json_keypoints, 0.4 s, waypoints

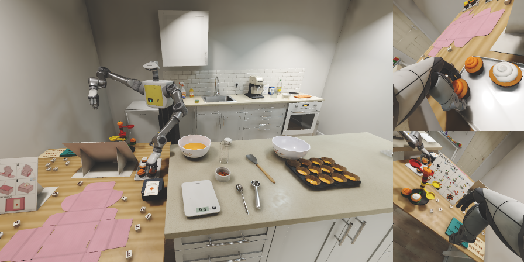R 582 -290 379, 0 0 -100, 82 57 0, 74, tips 11 6 134, 26 95 135, 7 96 135, -11 44 71. L 809 447 32, 0 -1 -100, -100 0 0, 61, tips 12 -13 134, 26 -90 135, 7 -91 135, -11 -43 70. Base. Camera 1552 1125 779, -83 -37 -41, -40 92 -1
{"right": {"points": [581.8, -289.7, 498.6, 543.5, -317.0, 378.7, 620.3, -263.6, 378.5], "thumb": [11.3, 5.9, 133.8], "index": [26.0, 95.5, 135.1], "middle": [7.2, 95.9, 135.0], "ring": [-10.7, 43.6, 71.0]}, "left": {"points": [809.6, 448.0, 152.2, 768.5, 447.5, 32.3, 849.9, 447.3, 32.1], "thumb": [12.4, -12.6, 134.0], "index": [25.6, -89.6, 135.3], "middle": [6.5, -90.9, 134.9], "ring": [-10.5, -43.4, 70.3]}, "base": [0.0, 0.0, 0.000]}

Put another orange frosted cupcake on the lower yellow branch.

{"right": {"points": [581.6, -289.8, 498.7, 543.2, -317.1, 378.7, 620.1, -263.6, 378.6], "thumb": [11.4, 5.6, 133.9], "index": [26.0, 95.6, 135.1], "middle": [7.2, 96.1, 135.1], "ring": [-10.7, 43.3, 70.5]}, "left": {"points": [809.1, 447.6, 151.9, 769.5, 447.3, 31.9, 848.5, 447.1, 31.8], "thumb": [12.6, -14.8, 134.0], "index": [25.6, -87.3, 135.3], "middle": [6.4, -87.5, 134.9], "ring": [-10.7, -43.4, 71.1]}, "base": [0.0, -0.1, 0.000]}
